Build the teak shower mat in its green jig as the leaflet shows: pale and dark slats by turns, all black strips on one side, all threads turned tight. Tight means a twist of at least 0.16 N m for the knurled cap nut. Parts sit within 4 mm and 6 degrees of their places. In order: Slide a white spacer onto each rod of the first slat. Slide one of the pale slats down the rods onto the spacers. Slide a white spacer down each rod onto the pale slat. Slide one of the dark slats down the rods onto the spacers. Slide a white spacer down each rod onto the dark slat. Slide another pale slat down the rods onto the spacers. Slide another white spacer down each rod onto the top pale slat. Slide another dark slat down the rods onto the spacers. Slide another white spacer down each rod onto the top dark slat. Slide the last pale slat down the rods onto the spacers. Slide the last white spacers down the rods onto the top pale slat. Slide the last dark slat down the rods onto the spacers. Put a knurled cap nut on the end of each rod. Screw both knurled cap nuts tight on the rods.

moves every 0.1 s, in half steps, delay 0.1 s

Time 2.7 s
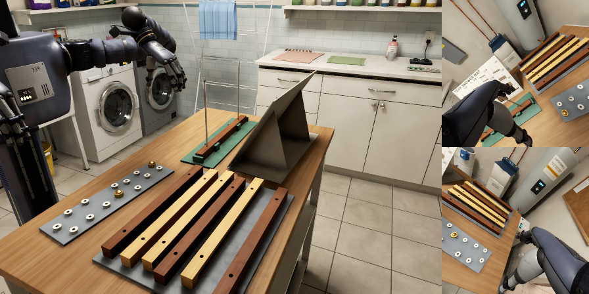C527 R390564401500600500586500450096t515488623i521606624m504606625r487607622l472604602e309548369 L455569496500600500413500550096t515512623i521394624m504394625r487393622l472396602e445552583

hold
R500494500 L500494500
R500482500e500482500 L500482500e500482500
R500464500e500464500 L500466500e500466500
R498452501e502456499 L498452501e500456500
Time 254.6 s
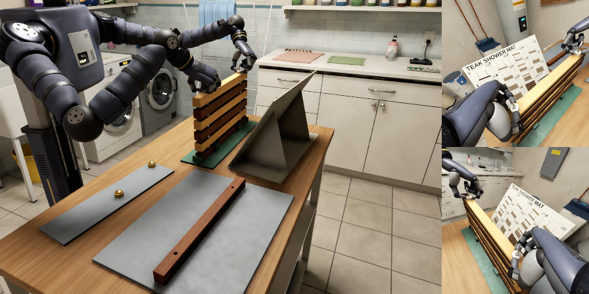C527 R489577501498592539600500506007t517531606i518561608m506545562r490543556l478542551e415575433 L520577562472592473431500572008t517470606i518439608m506455565r490458557l478458552e451555628

L499500498
hold
hold
hold
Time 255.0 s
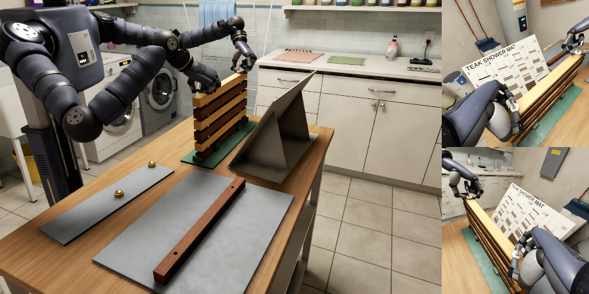C527 R489577501498592539600500506007t517531606i518561608m506545562r490543556l478542551e415575433 L520577562472592473431500572008t517470606i518439608m506455565r490458557l478458552e451555628

Rt500503499i501495498 Li500502499
Rt501500500i500499500 Lt500500501i500501500
Rt500498500i500501500 Lt500502500i500499500
Rt500496501i500503500 Lt500503500i500497500
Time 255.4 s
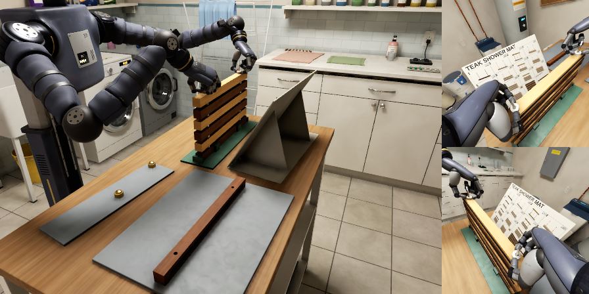C527 R489577501498592539600500506008t517531607i518562609m506545562r490543556l478542551e415575433 L520577562472592473431500572009t517470606i518438608m506455565r490458557l478458552e451555628

Rt499496500i499504499 Lt500505501i500496500
Rt499493501i499508499m500499503r500499502l500499501 Lt499507501i499492500m500501502r500500502l500500501
Rt500493501m500499506r501497503l501497503 Lt500504501m500501505l500502504
Rm500500507r500498506l501498505 Lt500503500m500500506r500502506l500501503
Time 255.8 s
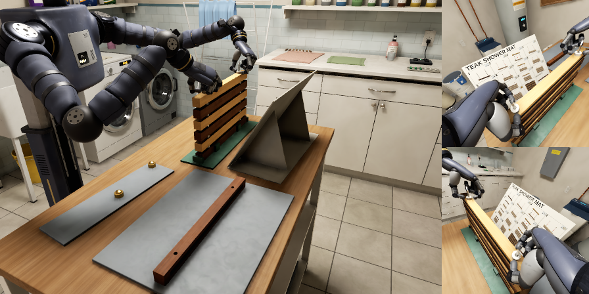C527 R489577501498592539600499506018t516524607i517570608m506544565r490541557l478540552e415575433 L520577562472592473431500572018t516477607i517430608m506456567r490458559l478459553e451555628

Rt500497499i500501500m500500506r500499504 Lm500500506l501502505
Rt500501499m500500505 Lm500500504r500501505
R500496496m500499504r500500502l500500502 L502496504m500500503r500500502l501501503
R500488489r500500502 L505488507t500501500r500500502
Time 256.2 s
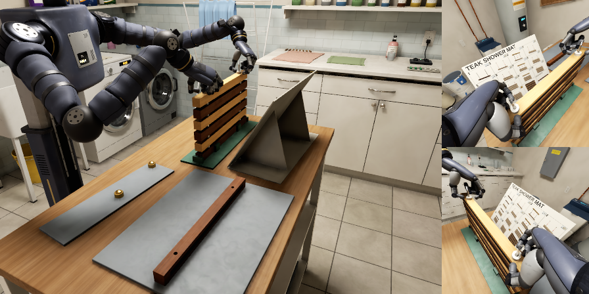C527 R489577500498592539600500506020t516522607i517571608m506544573r490540562l478539556e415575433 L520577562472592473431500572020t517477607i517429608m506456573r490460565l479461558e451555628

R501476480m500500502r500500502l500500502 L513478512t500500499m500500501l500500501
R501466471r500500502 L521466519t500499500
R501462465r500500502l501500502 L525458524
R501462465r500500502 L525460524
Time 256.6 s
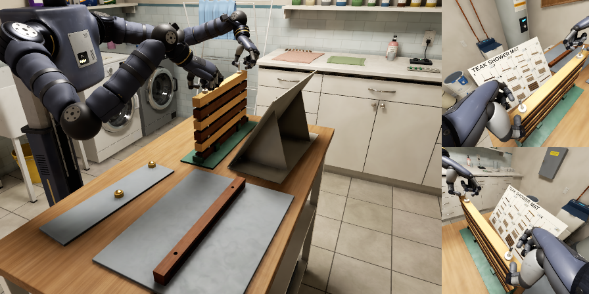C527 R489570495498592539600499505019t516523607i517571608m506544574r490540565l478539558e415571431 L525570566472592473431500572019t517477606i517429608m506456574r490460566l478461559e453551626

R502470473 L518468518
R501478482 L512480513
R501488491 L507490508
L503496503
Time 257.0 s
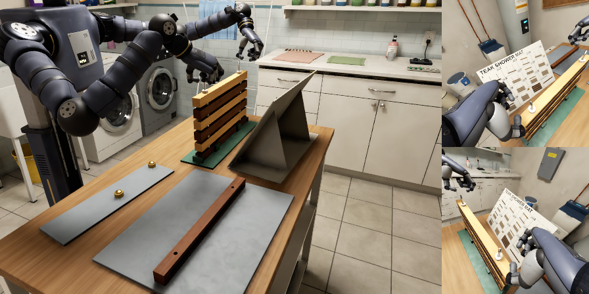C527 R490565490498592539600499505019t516523607i517571608m506544574r490540566l479539559e415569429 L528566569472592473431500572019t517477607i517429608m506456574r490460566l478461559e455547623

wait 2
Rt501500501i500501502
Rt501495508i500508510m499501511
Rt502483516i501521517m498514535
Rt499472515i505529513m499537546
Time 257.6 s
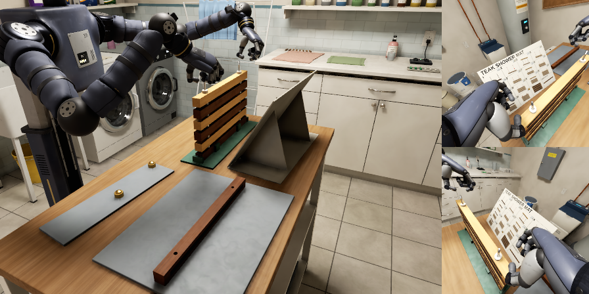C527 R490565490498592539600500506031t518517616i517581619m505545590r490540566l479539559e415568429 L528565569472592473431500572019t517477607i517429608m506456574r490460566l478461559e455546623

Rt500472507i505522505m501557536
Rt498482501i505510501m502548516
Rt498492499i503504500m502527502
Ri502503499m500510499
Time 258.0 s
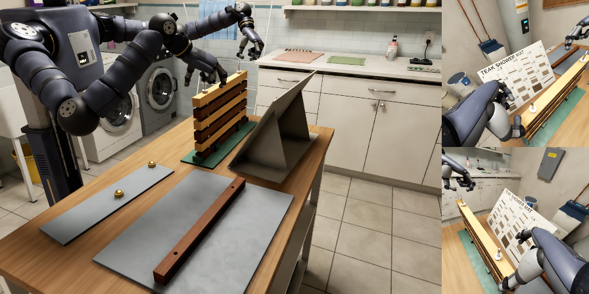C527 R490565490498592539600500506096t516489623i523604625m506603626r490540566l479539559e415569429 L528565569472592473431500572019t517477607i517429608m506456574r490460566l478461559e455546623

hold
Rm500501500
R499498492t500507501i500493500m500491500 L497496497
R495498478498504501500t500511501i500490500m500488500 L493492492498500501500
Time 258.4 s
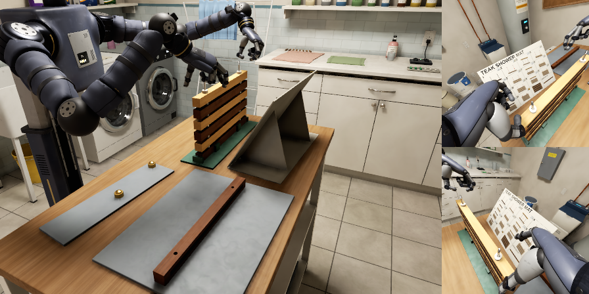C527 R490565490498592539600500506096t515490624i523602626m506604625r490540566l479539559e415568429 L528565569472592473431500572019t517477607i517429608m506456574r490460566l478461559e455546623

R490498454494510502500t500514501i500490500m500488500 L486484482496498500500
R484496429492514501500t500512500i501490499m500488500 L476474469494496496500e488504522
R480496413489518500500t500512500i500489500m500488500 L467466457491498495500
R478500405489520500500t500513500i500489500m500488500 L461462447490504496500
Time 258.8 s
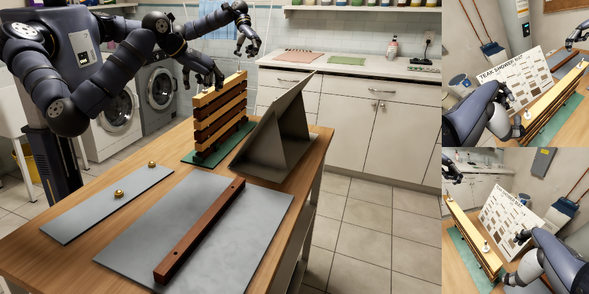C527 R487565475501594533600500495065t515506624i524586625m506587625r490540566l479539559e408567422 L523560563474591468430505571019t517477607i517429608m506456574r490460566l478461559e453547627

R483508401489520500500t500512500i500488500m500488500 L465464441488512496500
R490520402488520503500t500510500i500489500m500488500 L470470439488524496500
R497534408486518503500t500508500i500495500m500495500 L473478435488530498500
R504548414486518503500t500502500i500496500m500496500 L473484433490532497500
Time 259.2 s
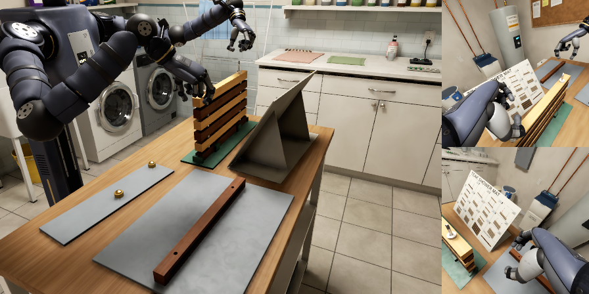C527 R484569454505597524598500480038t515520625i524573625m506573625r490540566l479539559e398565414 L516553549472589465442513580019t517477607i517429608m506456574r490460566l478461559e455548622

R508558419488518503500t500503500 L466494432490528497500
R511566426488516503500t500505499i500495499m500495499 L460502434490518497500
R514570429488516503500t500502500i500499500m500499500 L457510438493510499500
R515570431488514503500i500501500 L453514439496506500500e498518494
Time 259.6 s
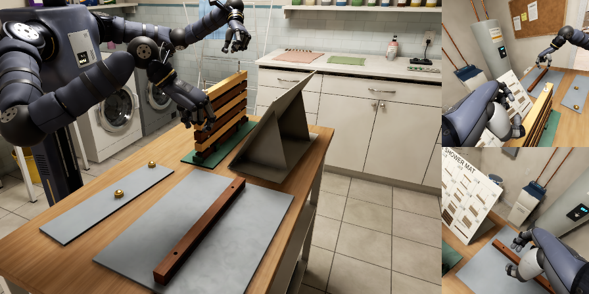C527 R487583436505599515595501468031t515524624i524569625m506570625r490540566l479539559e391567411 L507553534468588464455519587019t517477607i517429608m506456574r490460566l478461559e457552615

R514570429489512505500 L453518439496504500500
R514570429491512504500t500499500 L453516439494502500500
R514570429490512502500 L454516441494502500500
R515570431489510505500 L458516444495502498500
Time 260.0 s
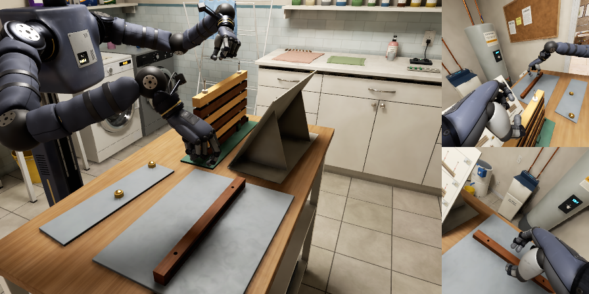C527 R490599420503600508591501459034t515522624i524571625m506571625r490540566l479539559e389570412 L497557521467586461457523587019t517477607i517429608m506456574r490460566l478461559e456557613

R515566436489510505500 L462516449496502500500
R511556443492508501500 L468512459496502500500
R509544458494506500500 L478508472
R506526474494504502500 L484504483
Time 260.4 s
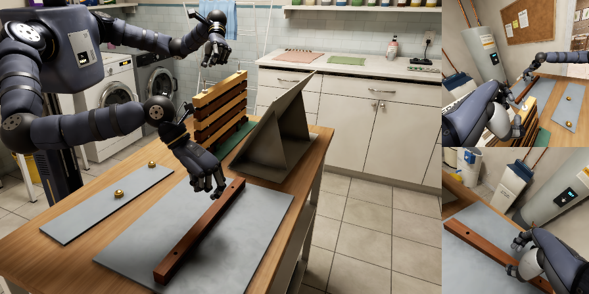C527 R492612407500600502589501454034t515522624i524571625m506571625r490540566l479539559e390572414 L490560511467585460458525587019t517477607i517429608m506456574r490460566l478461559e456560610

R504512488 L492502490
hold
R500502500499502498500
hold
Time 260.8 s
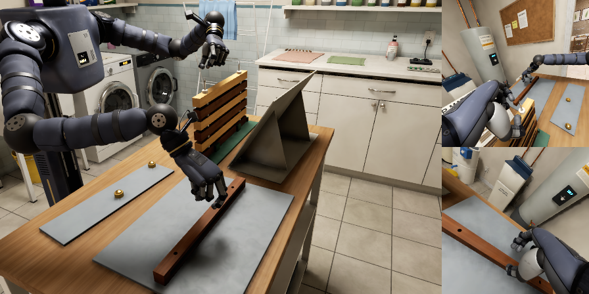C527 R493614405500600500588500453034t515522624i524571625m506571625r490540566l479539559e391573414 L489560510467585460458525587019t517477607i517429608m506456574r490460566l478461559e456561610

R500498500500500500500 L498500501
R500498500
hold
hold
R498512501
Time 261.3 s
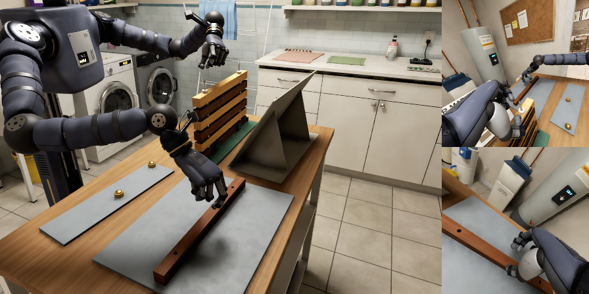C527 R493614405500600500588500453034t515522624i524571625m506571625r490540566l479539559e391573414 L489560510467585459458525587019t517477607i517429608m506456574r490460566l478461559e456561610

R498524501e497502499
R500536500
R500542500
R499540503
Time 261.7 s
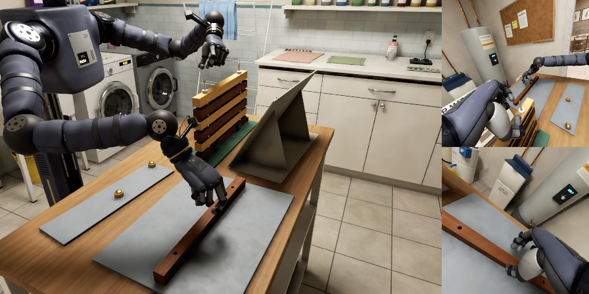C527 R493620405500600500588500453034t515522624i524571625m506571625r490540566l479539559e390574415 L489560510467585460458525587019t517477607i517429608m506456574r490460566l478461559e456561610

R500530500
R500520500
R500514500
R500508500
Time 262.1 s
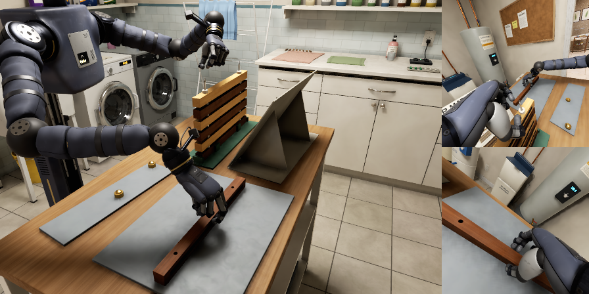C527 R493626405500600500588500453034t515522624i524571625m506571625r490540566l479539559e390576416 L489560510467585460458525587019t517477607i517429608m506456574r490460566l478461559e456561610

hold
hold
hold
Rt500505500i500495500m500495500
hold
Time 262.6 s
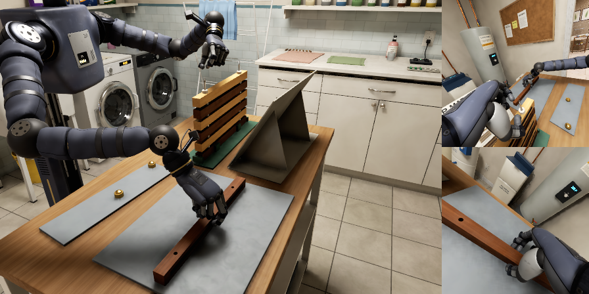C527 R493627405500600500588500453032t515523624i524570625m506570625r490540566l479539559e390576416 L489560510467585460458525587019t517477607i517429608m506456574r490460566l478461559e456561610

Rt500505500i500495500m500495500
Rt500504500i500501500m500500499
R498500501t500506498i500497499m500496498
Rt502521493i499489497m500489496r500500498l500500498
Rt504533486i498482494m499482493r500500497
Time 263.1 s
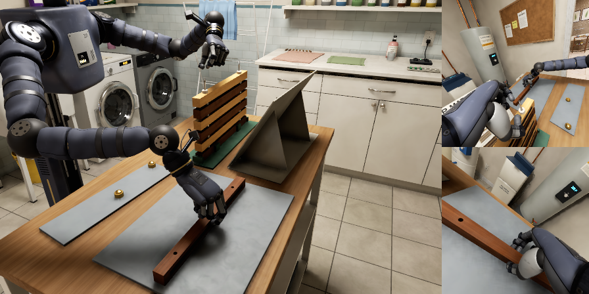C527 R493627405500600500588500453024t515528624i524568625m506567625r490540566l479539559e390577416 L489560510467585460458525587019t517477607i517429608m506456574r490460566l478461559e456561610

Rt504536484i497481494m499481492l501500497
Rm499481492r500500497
Ri497481494r500500497l501501497
hold
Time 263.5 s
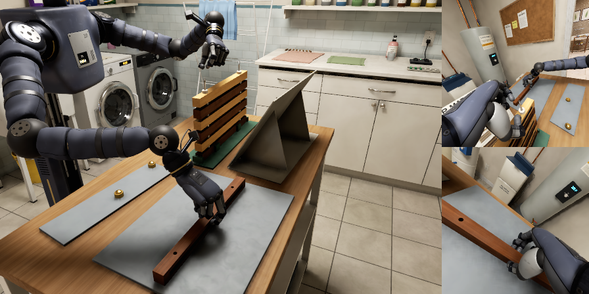C527 R493627405500600500588500453022t515529624i523566625m506566625r490540562l479539556e390577416 L489560510467585460458525587019t517477607i517429608m506456574r490460566l478461559e456561610

Rr500500497l500500498
Rl500500498
hold
Rr500501498l500501498
R499500498
hold
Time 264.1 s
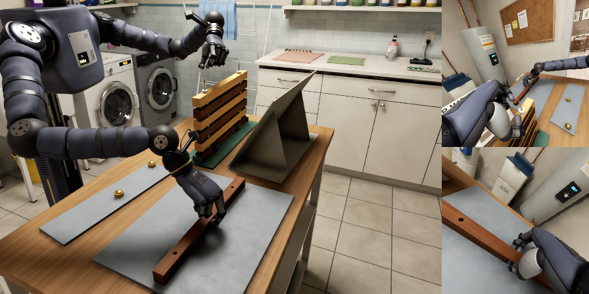C527 R493627405500600500588500453022t515529624i523566625m506566625r490541557l479541552e390576416 L489560510467585460458525587019t517477607i517429608m506456574r490460566l478461559e456561610

Rr500501499l500501499
hold
hold
Rr499501499l502497503
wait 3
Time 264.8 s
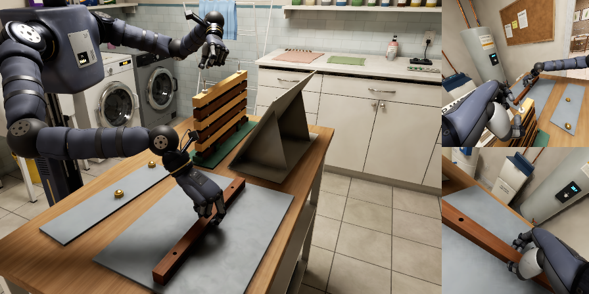C527 R493627405500600500588500453022t515529624i523566625m506566625r490542556l479538554e390576416 L489560510467585460458525587019t517477607i517429608m506456574r490460566l478461559e456561610

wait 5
R499484498
R499466498
R500448500
R499436503500498500500
